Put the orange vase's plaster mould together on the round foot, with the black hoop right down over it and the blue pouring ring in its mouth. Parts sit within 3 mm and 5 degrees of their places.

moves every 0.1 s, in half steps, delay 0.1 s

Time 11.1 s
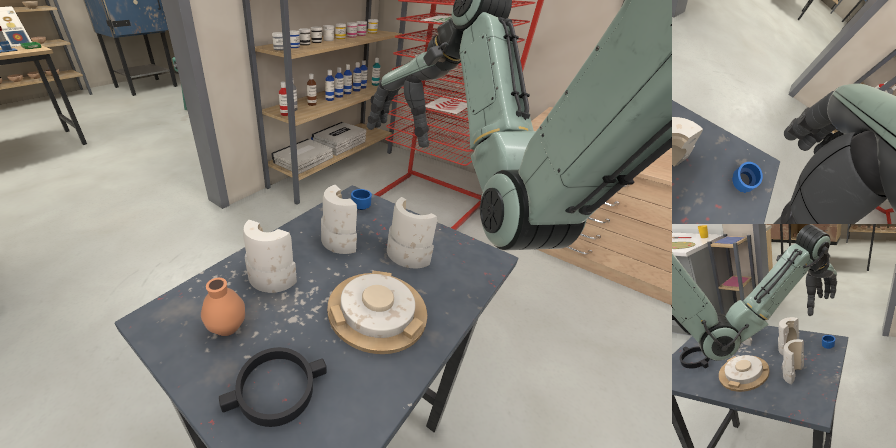C536 R534570436500600500433500574115t519487648i527625649m505626650r484626645e562561346

hold
B496500500
B485500500
B471500500
B460500501
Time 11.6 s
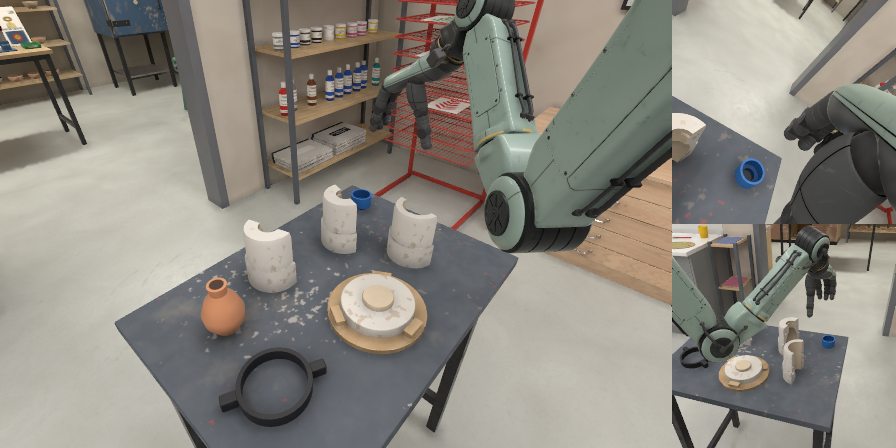C536 R537571434500600499433501574115t519487648i527625649m505626650r484626645e564561344

B454500501
B453500501
B457500500
B467500500
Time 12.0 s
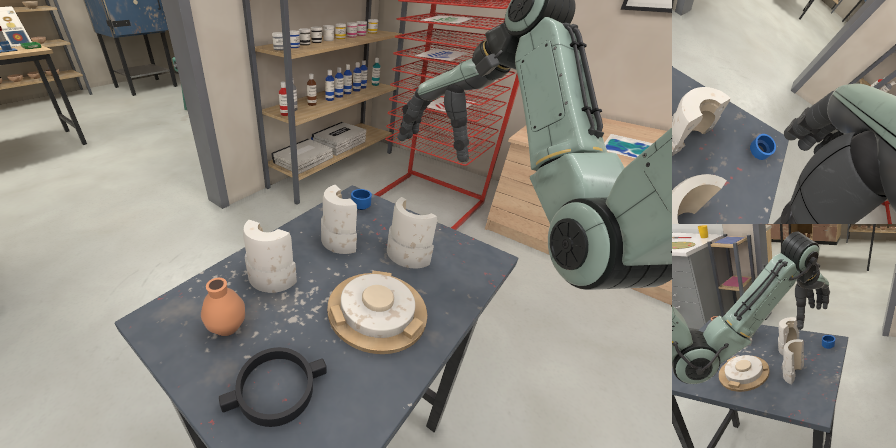C536 R551570417500600500433500574115t519487648i527625649m505626650r484626645e577561330

B480500500
hold
hold
hold
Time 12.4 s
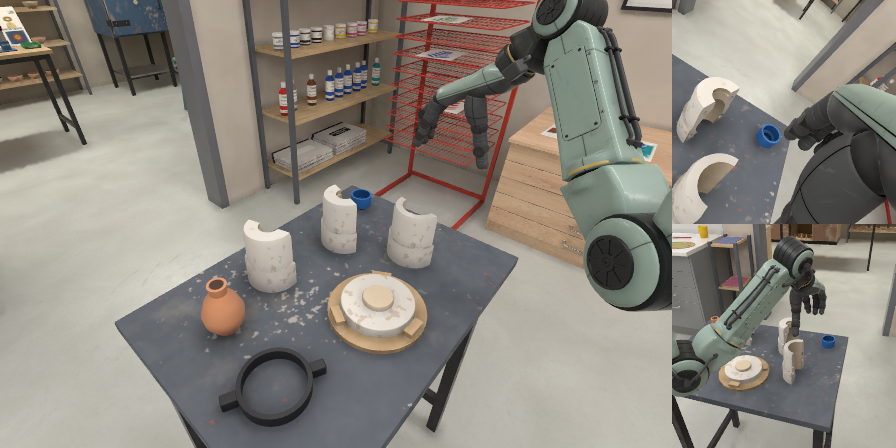C536 R556570412500600500433500574115t519487648i527625649m505626650r484626645e583561322

hold
hold
hold
Ri499500500m500496500
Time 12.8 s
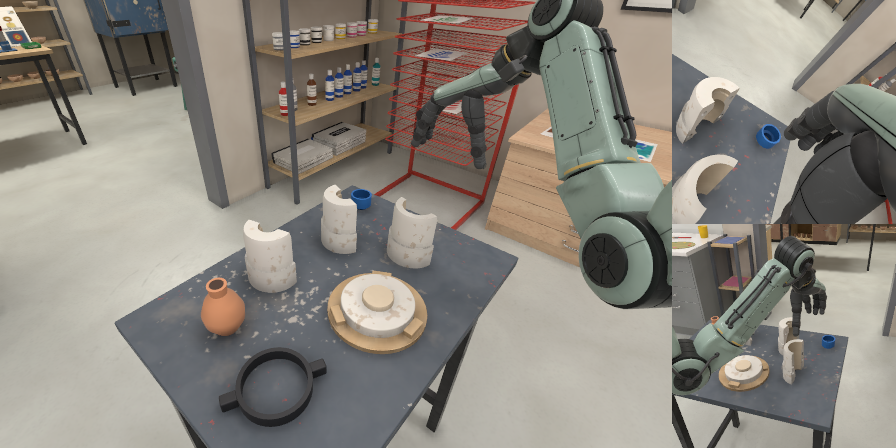C536 R555570412500600500433500574115t519487648i527625649m505626650r484626645e583561323

Ri497500500m500472496r500482501
Ri494500500m501440475r500449490
Ri494500499m502440453r502427457
Rm502463450r503446438
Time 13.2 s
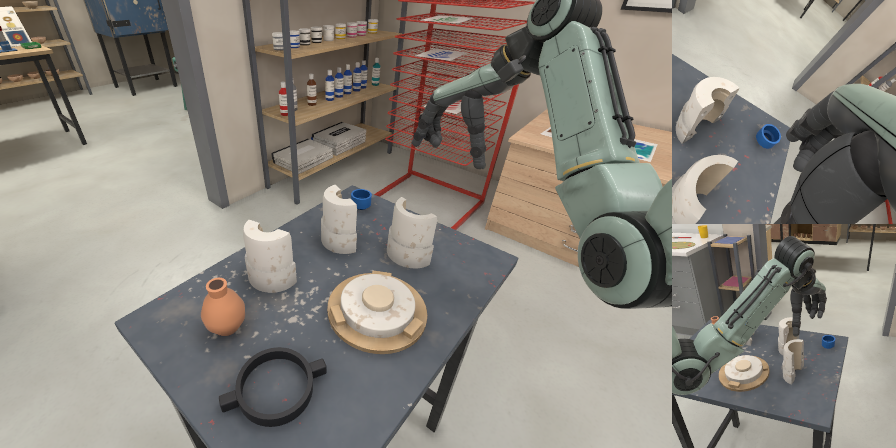C536 R555570413500600500433500574094t519487648i523624649m506577634r484586641e583561323

Rm502486471r502478449
Rm501496490r501500480
Rm500498494r500500494
Rt500501500i499500500r500500497
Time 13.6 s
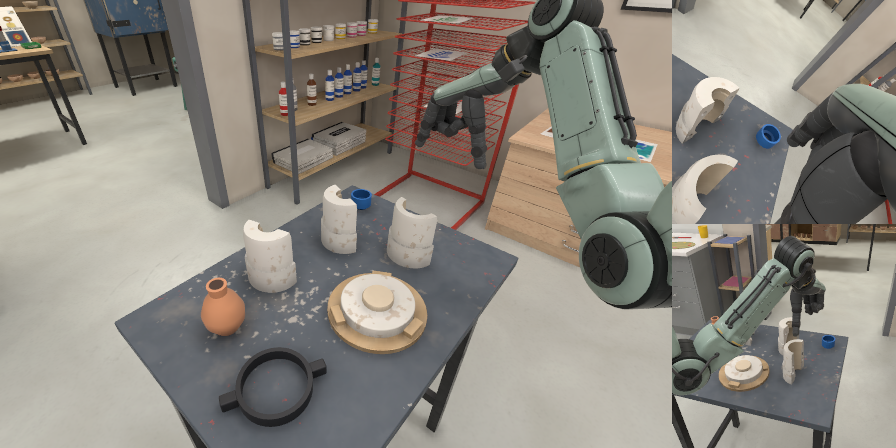C536 R555570413500600500433500574080t520487647i520620650m508553594r486549583e583561323

R492502497500502500500t500504501i499497500
R483504493500506500500t500507501i500494500
R465508489500512500500t500509501i500491500
R449512486500518500500t500511500i500491499
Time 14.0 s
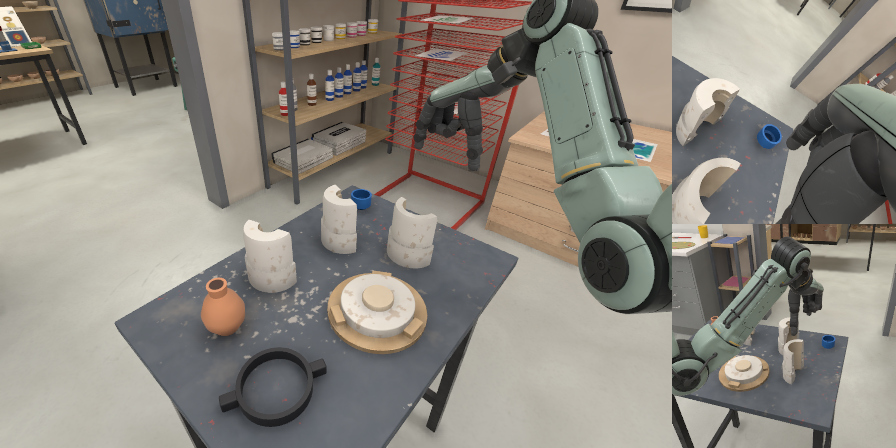C536 R553571412500600500436500577071t520493649i520614650m507552590r486548580e583562322

R432516480500524500500t500511500i500490500
R419520476500528500500t500511500i500490500
R411522472502530500500t500510500i500490500
R407522472502532500500t500511500i500490500
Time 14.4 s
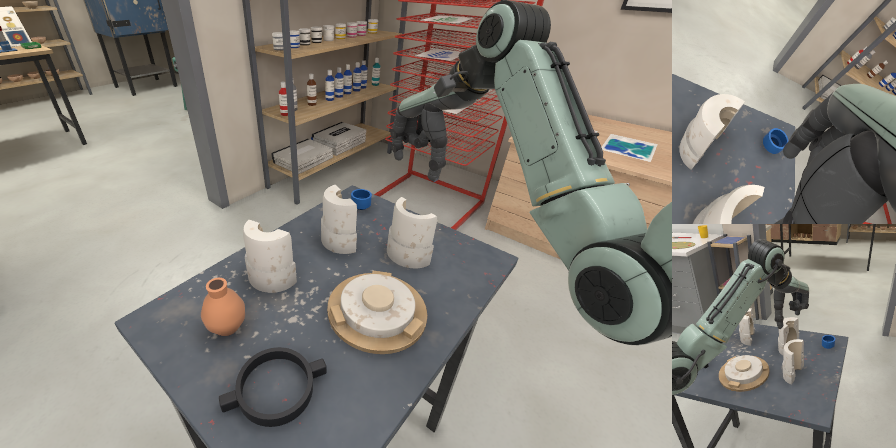C536 R537575407500600499452501588051t520507649i520601650m507552590r486548579e577563315

R405522471502534500500t500511500i500490500
R403524471500534500500t500510500i500495500
R403526471500534500500t499500500
R403524471502534502500t500508499i501489498m500500498r500500498
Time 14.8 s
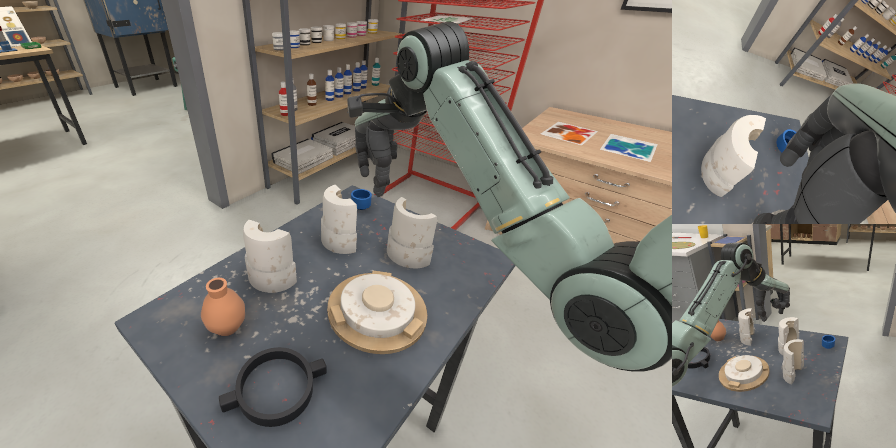C536 R516580401501600500477500597033t520519649i520591650m507552590r486548579e570564310

R403524471502534502500t500501500i500498500m501500500r500500501
R405524471500534500500r500500501
R405522471500532500500t500500501
R405522471500532502500t500501500
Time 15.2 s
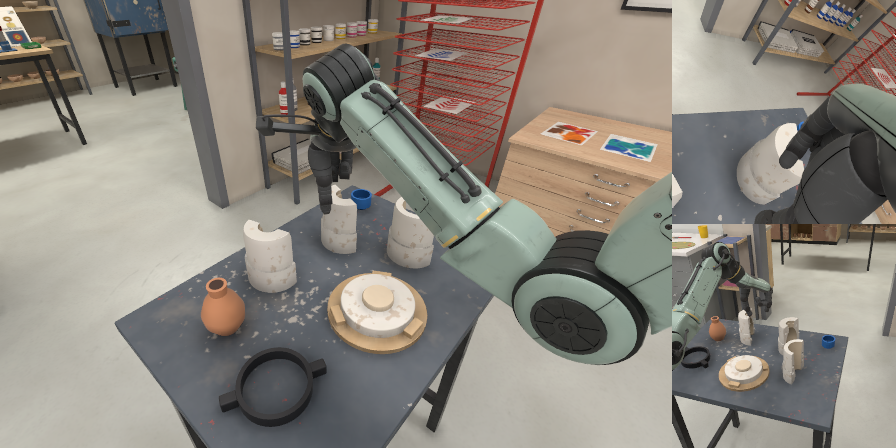C536 R494586394500600500503500600030t520521649i520589650m508552590r486548580e559561310

R407522472500532502500
R413522475500530500500
R428518479500526500500
R442512483500520502500
